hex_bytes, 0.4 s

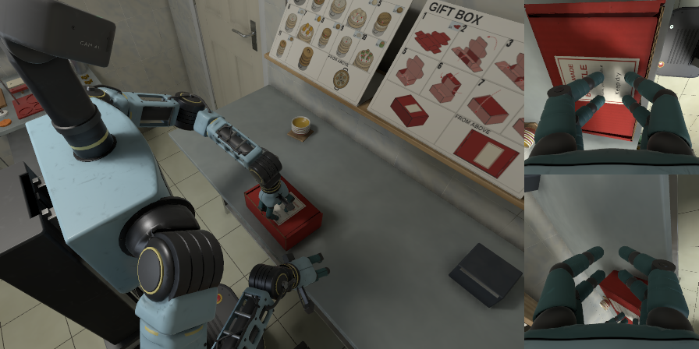R 100 804 359, 56 71 42, -74 66 -13, 18, tips 18 -17 131, 19 17 131, -19 17 131, -19 -17 131. L 3 805 566, 14 99 10, -79 17 -59, 25, tips 19 24 132, 19 -17 131, -19 -17 131, -19 23 133. Base. Camera 1703, -5 75 66, 100 6 0

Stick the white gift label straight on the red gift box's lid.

8057FF802800800800D6A8008008008008008008008008008008008004D07D56E7800800800A0A8007837F58008008008008008008007417FB800800800
